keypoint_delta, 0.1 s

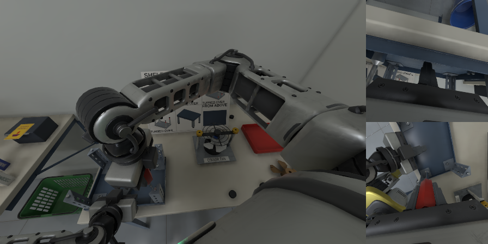R -99 320 122, 0 100 0, 7 0 100, 29. L -195 481 134, -5 70 72, -100 0 -7, 0. Base. Head -26 46. Camera 500, 0 72 70, 100 0 0

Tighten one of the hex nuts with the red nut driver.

R499500501502500528498500470 L499503500500502499500502499 B500500500 E499499
